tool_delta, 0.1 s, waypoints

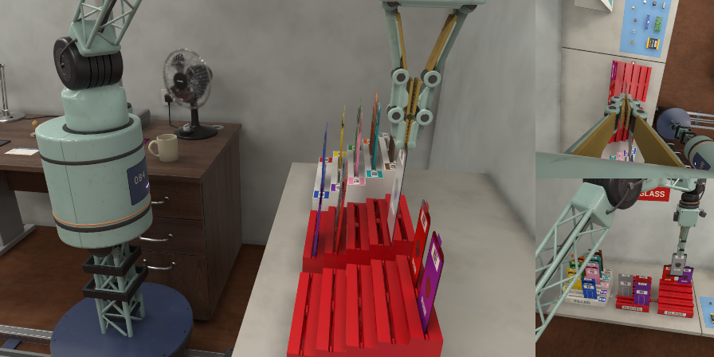R 188 184 575, -3 100 -1, -99 -3 16, 0. Base. Camera 535, 0 40 91, 100 0 0

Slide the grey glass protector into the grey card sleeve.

R446513481499499500500 B500500500
